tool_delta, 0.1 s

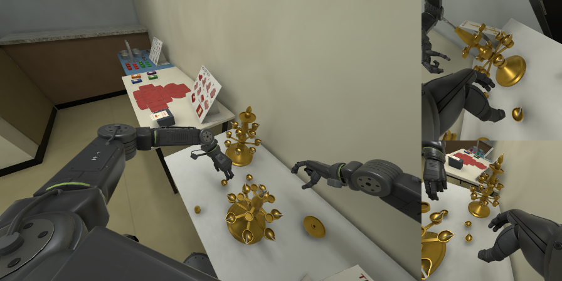R 328 470 261, -26 97 -3, -11 0 99, 50, tips 13 8 105, 20 70 105, 5 70 105, -9 34 56, -18 33 50. L 56 572 341, 14 99 3, -72 8 69, 50, tips 12 -8 104, 20 -70 105, 5 -71 105, -9 -34 56, -18 -33 50. Base. Camera 1442, 0 72 70, 100 0 0

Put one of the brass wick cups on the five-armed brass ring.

R500500500500500500501i500500500m500500500r500500499l501500499 L496511530500495524501t500501500i500500500m500500500r500500501l501500500 B500500500
